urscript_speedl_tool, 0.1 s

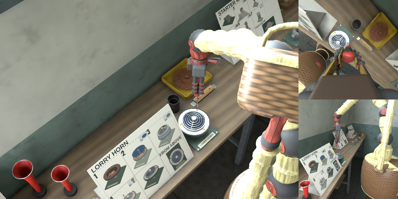R 112 1296 970, 0 100 1, 9 -1 100, 30. Base. Camera 1552, -6 82 58, 100 7 0

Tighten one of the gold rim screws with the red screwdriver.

speedl(in_tool([0.009, -0.008, 0.019, 0.00, 0.00, 0.00]), a=5)
rq_move(254)
set_base([0.000, 0.000, 0.00])
